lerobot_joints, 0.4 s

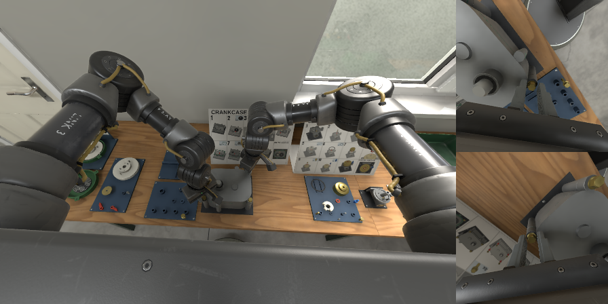R joints 82 8 -111 95 -69 -9 118, 462 -72 117, 0 0 -100, -85 52 0, 21. L joints 88 6 -127 124 -58 -21 -119, 332 109 118, -1 0 -100, -63 78 0, 21. Torso joints 875. Base. Head 3 56. Camera 121 4 750, 56 3 -83, 5 -100 0
{"right_j1.pos": 82.4, "right_j2.pos": 8.4, "right_j3.pos": -111.0, "right_j4.pos": 94.9, "right_j5.pos": -68.6, "right_j6.pos": -9.4, "right_j7.pos": 117.6, "right_grip.pos": 19, "left_j1.pos": 88.4, "left_j2.pos": 6.2, "left_j3.pos": -127.3, "left_j4.pos": 124.0, "left_j5.pos": -58.1, "left_j6.pos": -21.0, "left_j7.pos": -118.8, "left_grip.pos": 19, "t1.pos": 874.8, "forward.pos": 0.0, "left.pos": 0.0, "turn_left.pos": 0.0, "pan.pos": 2.9, "tilt.pos": 56.1}

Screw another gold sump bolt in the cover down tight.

{"right_j1.pos": 86.8, "right_j2.pos": 6.4, "right_j3.pos": -118.4, "right_j4.pos": 96.3, "right_j5.pos": -61.8, "right_j6.pos": -6.2, "right_j7.pos": 67.7, "right_grip.pos": 19, "left_j1.pos": 87.0, "left_j2.pos": 7.4, "left_j3.pos": -125.1, "left_j4.pos": 124.2, "left_j5.pos": -60.6, "left_j6.pos": -21.6, "left_j7.pos": -66.2, "left_grip.pos": 19, "t1.pos": 873.9, "forward.pos": 0.0, "left.pos": 0.0, "turn_left.pos": 0.0, "pan.pos": 2.9, "tilt.pos": 56.0}
